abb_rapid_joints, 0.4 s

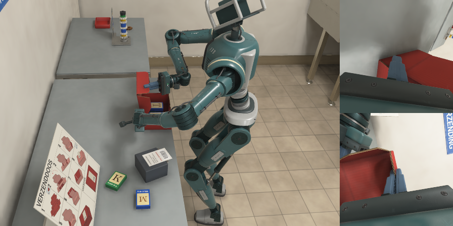R joints 82 1 -111 114 -15 -83 17, 422 160 1021, 84 53 -5, 6 1 100, 2. L joints 82 67 -115 100 138 -33 8, 444 225 845, 20 -71 -68, 17 -66 74, 0. Torso joints 393. Base. Camera 88 1573 1985, 12 -78 -61, -98 -18 4
T_ROB_R: MoveAbsJ [82.3,1.1,-111.2,113.6,-14.9,-83.3,17.3], vmax, fine, tool0;
T_ROB_R: g_MoveTo 2.3;
T_ROB_L: MoveAbsJ [82.1,67.2,-114.6,100.1,138.0,-32.6,8.0], vmax, fine, tool0;
T_ROB_L: g_MoveTo 0.0;
Set_torso [393.5];
Set_base [0.0,0.0,0.0];

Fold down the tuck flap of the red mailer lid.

T_ROB_R: MoveAbsJ [79.1,-1.3,-118.1,108.1,-28.9,-87.2,20.7], vmax, fine, tool0;
T_ROB_R: g_MoveTo 14.3;
T_ROB_L: MoveAbsJ [82.2,67.3,-114.6,100.2,137.9,-32.5,8.0], vmax, fine, tool0;
T_ROB_L: g_MoveTo 3.3;
Set_base [0.1,0.0,0.0];
